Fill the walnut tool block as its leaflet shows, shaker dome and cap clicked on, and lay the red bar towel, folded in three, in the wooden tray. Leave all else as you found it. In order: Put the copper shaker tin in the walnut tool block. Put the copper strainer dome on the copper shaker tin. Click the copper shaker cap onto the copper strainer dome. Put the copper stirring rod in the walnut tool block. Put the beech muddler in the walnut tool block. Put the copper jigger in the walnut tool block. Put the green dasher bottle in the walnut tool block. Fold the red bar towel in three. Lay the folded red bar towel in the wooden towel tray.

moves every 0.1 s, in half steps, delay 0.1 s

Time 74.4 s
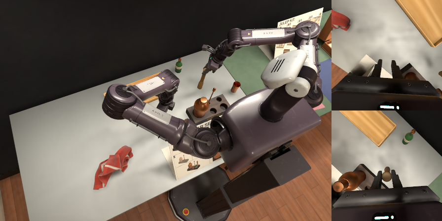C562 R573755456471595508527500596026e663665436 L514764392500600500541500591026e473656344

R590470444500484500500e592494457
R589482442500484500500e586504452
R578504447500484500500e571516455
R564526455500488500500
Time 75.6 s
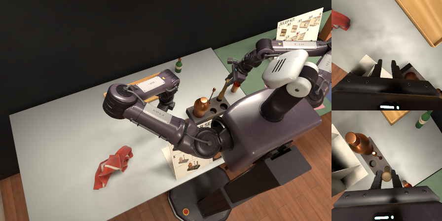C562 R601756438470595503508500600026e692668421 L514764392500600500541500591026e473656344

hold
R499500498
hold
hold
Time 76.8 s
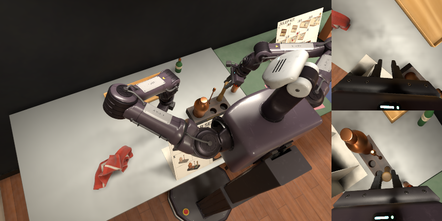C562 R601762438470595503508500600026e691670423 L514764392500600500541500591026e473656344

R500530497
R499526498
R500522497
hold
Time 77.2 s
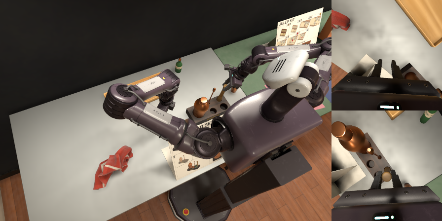C562 R601768438470595503508500600026e690672424 L514764392500600500541500591026e473656344

hold
hold
R502500499502500499516
hold
hold
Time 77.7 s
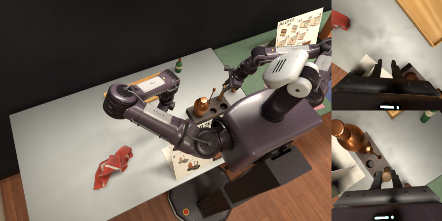C562 R601769438470595503508499600026e689673424 L514764392500600500541500591026e473656344

hold
R500498497
hold
R500490497e498492501
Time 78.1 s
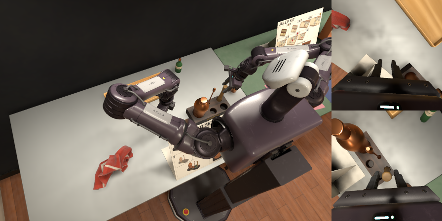C562 R601770438470595503508499600042e689673424 L514764392500600500541500591026e473656344

R500476497e502484499
R503460500
R511448505
R527454520500500503500
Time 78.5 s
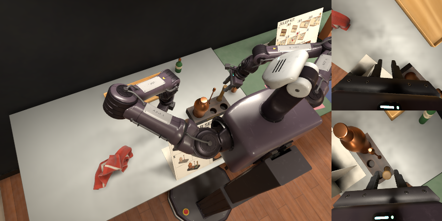C562 R601765438470595504508499600042e690670423 L514764392500600500541500591026e473656344

R548474537
R565500550500500503514 L503498498
R573522554
R573540554501500502525
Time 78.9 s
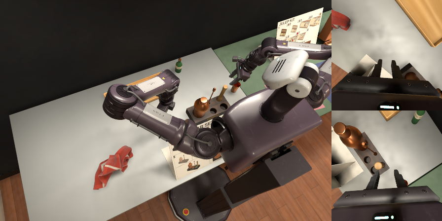C562 R611759445468595503508499600042e699671416 L514764392500600500541500591026e473656344

R565552554501500502500
R559562549500500503527
R553568543
R543572533501500502500
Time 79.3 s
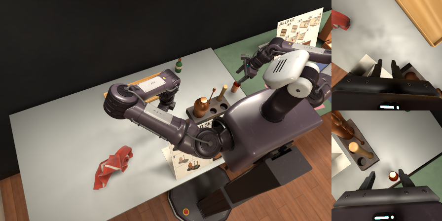C562 R626770458466594503508500600072e702675412 L515764392500600500541500591026e474656344

R524576517
R511568505
R503548500
R499526498
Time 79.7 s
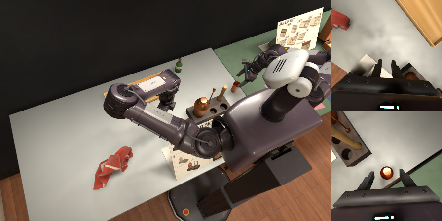C562 R632787463466594503508500600072e698678416 L515764392500600500541500591026e474656344

hold
R499500496
hold
hold
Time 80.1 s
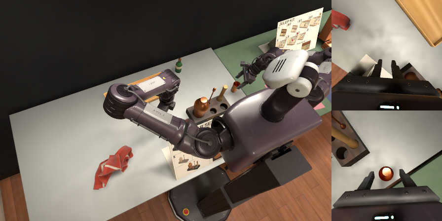C562 R632790463466594503508500600072e697679417 L515764392500600500541500591026e474656344

R498508497
R497520495
R497526495
R499522496
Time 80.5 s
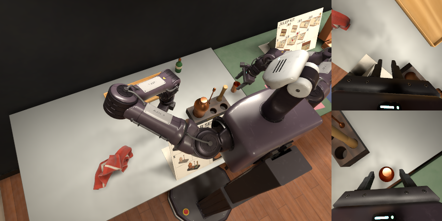C562 R632793463466594503508500600072e696679418 L515764392500600500541500591026e474656344

R499512496
hold
hold
R499498498500500500468
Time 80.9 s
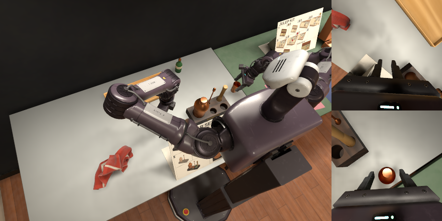C562 R632796462466594503508500600072e695681419 L515764392500600500541500591026e474656344

R499498498
hold
hold
hold
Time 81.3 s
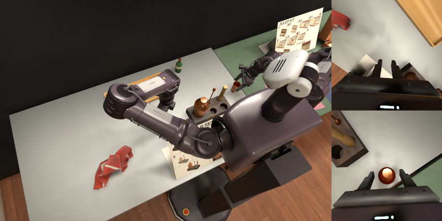C562 R632796462466594503508500600066e695681419 L515764392500600500541500591026e474656344

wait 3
R500498497500500500492
hold
hold
R499482498
R499464496
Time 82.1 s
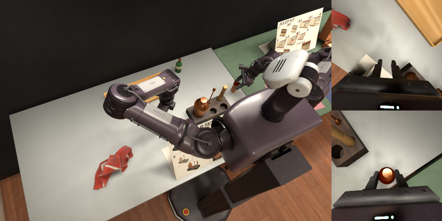C562 R632796462466594503508500600045e695681419 L515764392500600500541500591026e474656344

R495448486
R489442474
R475440451501500502500
R464446428
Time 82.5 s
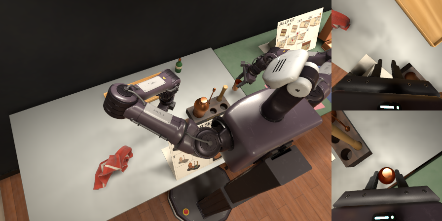C562 R631787460466594503508500600045e700678415 L515764392500600500541500591026e474656344

R457456415
R455466409
R459482404498500501500
R462494402
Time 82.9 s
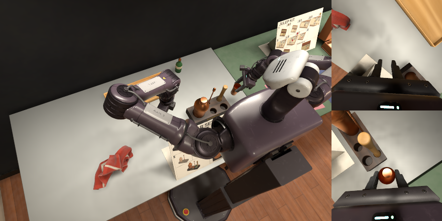C562 R622777443465594504508499600045e705677408 L515764392500600500541500591026e474656344

R456500406
R441500417e470504541
R420496439e439502573
R407494463e416502589
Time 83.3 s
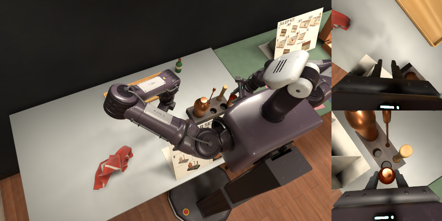C562 R612776423465594503509500600045e703678411 L515764392500600500541500591026e474656345

R409500479e408502585
R424508485500500503500e416504562
R456518490e445510534
R485524493e473516514
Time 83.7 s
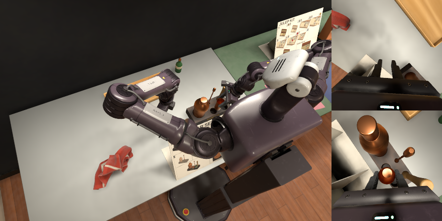C562 R592777418464593503508500600045e684679428 L514764393500600500541500591026e474656345

R498516497
hold
hold
hold
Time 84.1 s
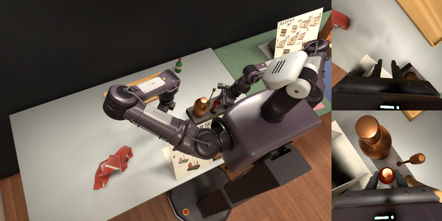C562 R590781417464593503509500600045e681681430 L515764392500600500541500591026e473656344

hold
hold
R500506497500500497500
R499516496
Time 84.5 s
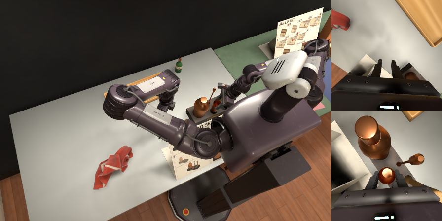C562 R590781417464593503509500600045e681681430 L514764392500600500541500591026e474656344

R498518497500500497500
R500518497
R502522499
R502526499
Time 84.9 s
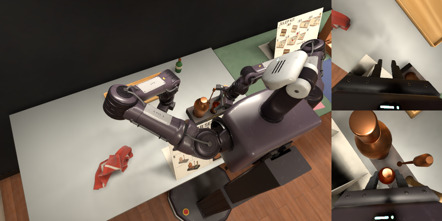C562 R590785417466594503509500600045e678683431 L514764392500600500541500591026e474656344

R500528497
R502530499
R502526499
R500522497
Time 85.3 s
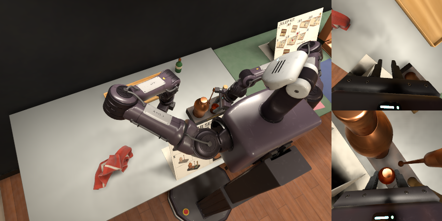C562 R590791417466594503509500600045e677686431 L514764392500600500541500591026e474656344

R500512497
hold
hold
R500498497
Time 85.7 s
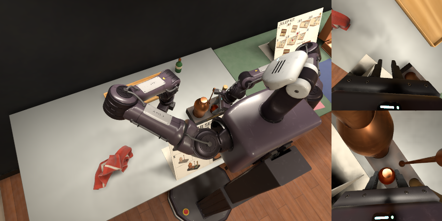C562 R590794417465594503509500600045e676688431 L514764392500600500541500591026e474656344

hold
hold
hold
R500498500500500500513
hold
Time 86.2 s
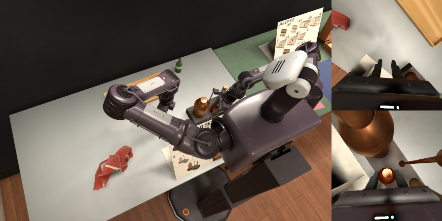C562 R590794417466594503508500600045e676688432 L514764392500600500541500591026e474656344

hold
R500500497
hold
hold
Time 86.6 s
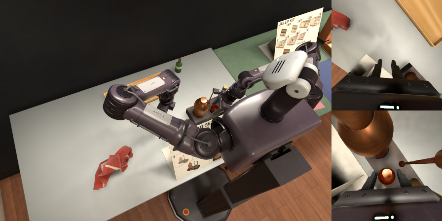C562 R590794417466594503509500600058e676688432 L514764392500600500541500591026e474656344

R502492499
R502480499
R504462499
R509444499
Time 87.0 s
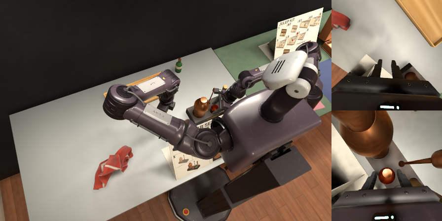C562 R590792417466594503508500600058e676687431 L514764392500600500541500591026e474656344

R513426501501502502500
R520410503502506503500e543456477
R521402509502508503500
R515402521502508506500
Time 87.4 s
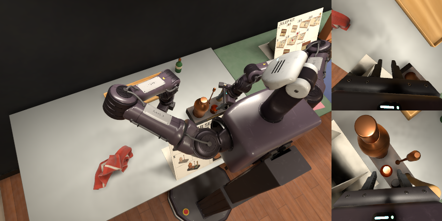C562 R592776418465593504511499599058e684680428 L514764392500600500541500591026e473656344

R504408537502508506495
R484424558502510506500
R467440575502510506500
R454458584502510506500e464476525
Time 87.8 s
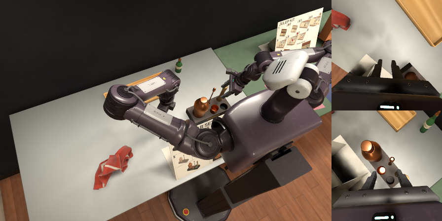C562 R593757426461592508518498598058e692673422 L515764392500600500541500591026e474656344

R449470587502510506500
R448474589503512508497
R450476589504512509500
R455480588506512508500
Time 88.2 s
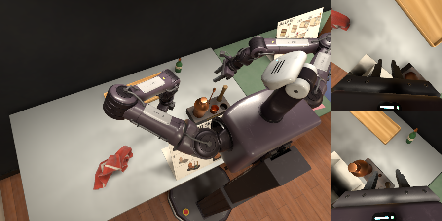C562 R582749446457590513526499597050e684670428 L514764393500600500541500591026e474656344

R457482592505512507500e454492525
R458482596503512508500e453492524
R458486596504512509500e452500522
R455494593504512509497e449504521
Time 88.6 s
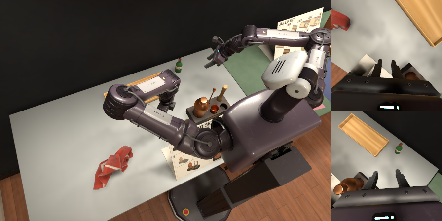C562 R572745467454587519534498594050e675668433 L514764392500600500541500591026e474656344

R453504590504514509500
R445520581504514509500
R438536568504514509500
R433548557504514509500
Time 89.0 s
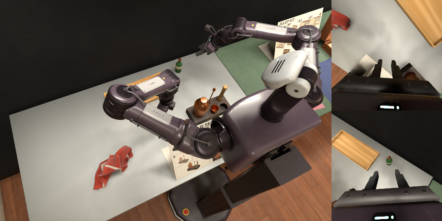C562 R561747487450583525543499590047e662671438 L514764392500600500541500591026e473656344

R433558547504514509500
R436564538504514509500e417546505
R443568530506512508500e420548498
R457570523505510507500e433552491
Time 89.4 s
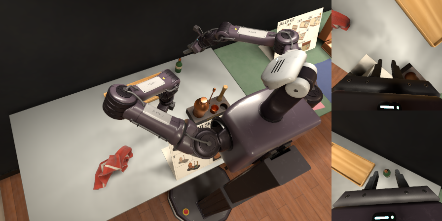C562 R546759499448579532553500585047e645680440 L514764392500600500541500591026e473656344

R473568514503508505500e441548490
R488554504e463540489
R499534498e477528492
R505516497
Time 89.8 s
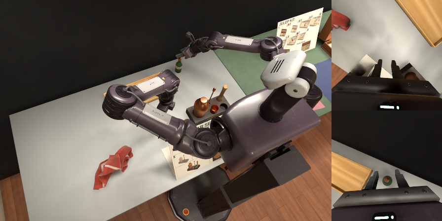C562 R539773503447576537557500582047e634689438 L514764392500600500541500591026e473656344

hold
hold
hold
hold
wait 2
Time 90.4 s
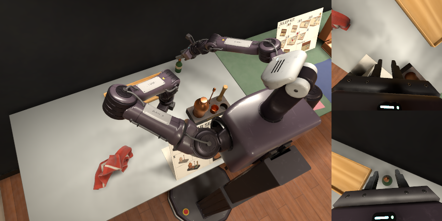C562 R539776503447576537557500582047e634691438 L514764392500600500541500591026e473656344

R505498497
hold
hold
hold
R502508496
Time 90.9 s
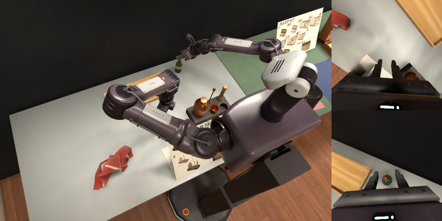C562 R539776503447576537557500582047e634691438 L514764392500600500541500591026e473656344

R502520496
R501532494
R499536496
R501534494
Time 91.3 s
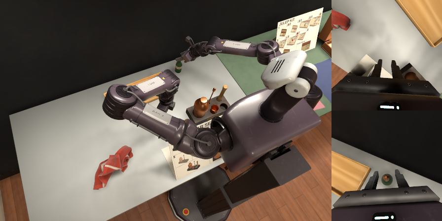C562 R539781502447576537557500582047e633693437 L514764392500600500541500591026e473656344

R502524496
R502512496
hold
hold
